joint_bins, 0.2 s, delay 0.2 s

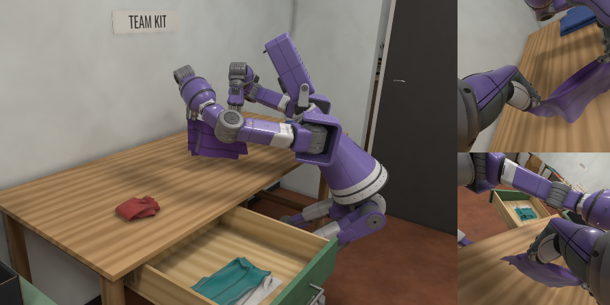R joints 134 34 -61 113 113 -81 -3, 391 9 1032, 0 -1 -100, 0 100 -1, 0, tips 14 38 125, 21 46 124, 8 49 126, -13 47 122. L joints 132 18 -60 63 106 -93 -38, 578 8 1032, 0 0 -100, 0 100 0, 0, tips 15 -39 125, 23 -50 126, 5 -48 126, -13 -47 122. Torso joints 266. Base. Camera 231 1624 1491, 11 -93 -35, -99 -13 3

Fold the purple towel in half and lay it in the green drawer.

128 128 128 128 128 128 127 0 128 128 128 128 128 128 128 128 128 128 128 128 128 127 128 127 128 128 127 0 128 128 128 128 128 128 128 128 128 128 128 128 128 127 131 132
